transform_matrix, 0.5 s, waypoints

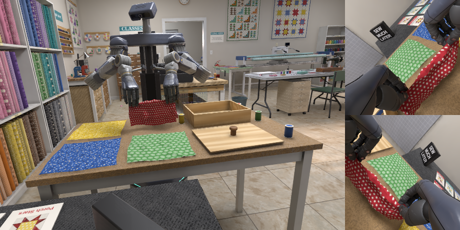R 600 -110 138, 0 0 -100, 96 28 0, 0, tips 13 49 120, 20 57 126, 3 55 125, -12 49 122, -27 51 109. L 599 62 137, 0 0 -100, -97 25 -1, 0, tips 14 -43 123, 21 -53 126, 3 -50 125, -13 -47 122, -28 -49 109. Base. Camera 1625 -58 360, -95 13 -28, 15 99 -5
right matrix: -0.275 0.961 0.001 0.600 0.961 0.275 -0.002 -0.110 -0.002 0.001 -1.000 0.138; gripper: 0.000; thumb: 0.013 0.049 0.120; index: 0.020 0.057 0.126; middle: 0.003 0.055 0.125; ring: -0.012 0.049 0.122; little: -0.027 0.051 0.109
left matrix: -0.245 -0.969 0.004 0.599 -0.969 0.245 -0.004 0.062 0.002 -0.005 -1.000 0.137; gripper: 0.000; thumb: 0.014 -0.043 0.123; index: 0.021 -0.053 0.126; middle: 0.003 -0.050 0.125; ring: -0.013 -0.047 0.122; little: -0.028 -0.049 0.109
base: 0.000 0.000 0.000

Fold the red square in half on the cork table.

right matrix: -0.275 0.962 0.002 0.589 0.962 0.275 -0.003 -0.118 -0.004 0.001 -1.000 0.121; thumb: 0.020 0.073 0.105; index: 0.020 0.033 0.115; middle: 0.005 0.044 0.119
left matrix: -0.245 -0.969 0.018 0.587 -0.970 0.245 -0.005 0.055 0.001 -0.019 -1.000 0.121; thumb: 0.020 -0.076 0.103; index: 0.019 -0.027 0.114; middle: 0.005 -0.040 0.119
